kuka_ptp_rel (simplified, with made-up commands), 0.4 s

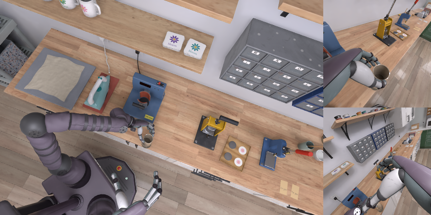R joints -60 -24 9 98 -55 82 112, 351 -116 656, 53 63 -57, 77 -63 1, 114, tips 15 -24 137, 21 109 141, 4 109 141, -13 110 136, -28 111 118. L joints -8 11 12 121 9 19 23, 512 21 170, -19 -64 -75, -97 3 23, 56, tips 17 -18 143, 24 -85 144, 4 -94 140, -12 -94 136, -27 -97 121. Torso joints 550. Camera 380 -127 1302, 28 20 -94, 76 -64 9

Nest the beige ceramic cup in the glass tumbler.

L: PTP_REL {A1 0.99, A2 0.49, A3 0.33, A4 0.44, A5 0.98, A6 -0.81, A7 -1.64}
L: GRIP(41.3)
